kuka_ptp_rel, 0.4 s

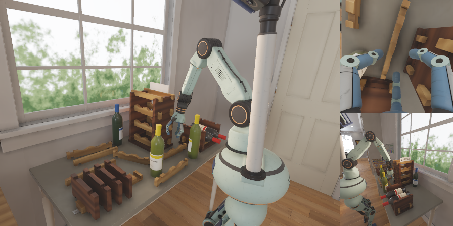R joints 30 34 116 33 28 -30, 400 -177 153, 11 17 -98, 88 -48 1, 58, tips 0 -37 146, 32 18 147, -32 18 146. Torso joints 303. Base. Camera -43 894 663, 39 -87 -30, -90 -43 7

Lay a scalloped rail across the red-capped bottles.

PTP_REL {A1 -0.93, A2 8.17, A3 -3.69, A4 3.43, A5 -1.99, A6 -12.75}
GRIP(57.6)
